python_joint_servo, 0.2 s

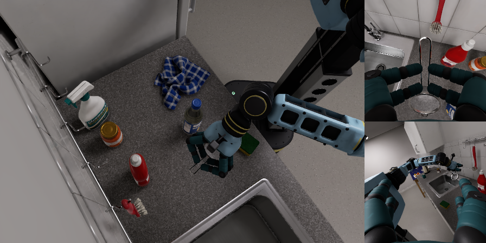R joints 40 27 -17 116 120 -77 75, 362 -14 519, -29 96 -7, 89 24 -39, 112, tips 19 -66 131, 19 66 131, -19 66 131, -19 -66 131. L joints 97 99 -103 122 -134 73 -12, 446 527 290, 45 47 -76, 73 -68 1, 7, tips 19 11 108, 19 -12 108, -19 -12 108, -19 11 108. Torso joints 848. Camera 528 683 1004, -5 -35 -93, -100 -2 6
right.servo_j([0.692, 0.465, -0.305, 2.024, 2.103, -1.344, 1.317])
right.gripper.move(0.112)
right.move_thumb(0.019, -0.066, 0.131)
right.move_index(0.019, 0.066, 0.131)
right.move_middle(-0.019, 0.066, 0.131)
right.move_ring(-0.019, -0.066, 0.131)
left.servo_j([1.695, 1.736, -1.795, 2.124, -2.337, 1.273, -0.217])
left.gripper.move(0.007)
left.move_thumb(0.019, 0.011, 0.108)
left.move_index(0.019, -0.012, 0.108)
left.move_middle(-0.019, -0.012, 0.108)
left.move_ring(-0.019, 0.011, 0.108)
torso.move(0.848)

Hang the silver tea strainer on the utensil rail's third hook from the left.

left.servo_j([1.734, 1.681, -1.723, 2.056, -2.270, 1.202, -0.429])
left.gripper.move(0.000)
left.move_thumb(0.019, 0.005, 0.103)
left.move_index(0.019, -0.002, 0.101)
left.move_middle(-0.019, -0.002, 0.101)
left.move_ring(-0.019, 0.001, 0.100)
